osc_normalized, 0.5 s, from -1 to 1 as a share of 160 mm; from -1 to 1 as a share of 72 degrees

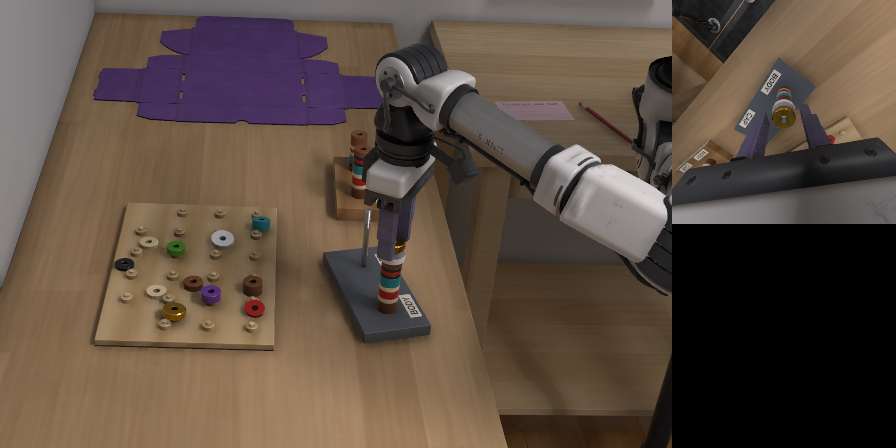R 598 163 124, 0 -1 -100, 31 95 -1, 42. Base. Camera 570 1344 866, 7 -85 -52, -99 -12 6

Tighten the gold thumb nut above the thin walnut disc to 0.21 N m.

[0.000, 0.003, 0.000, -0.002, 0.002, -0.035, 0.31, 0.000, 0.000, 0.000]
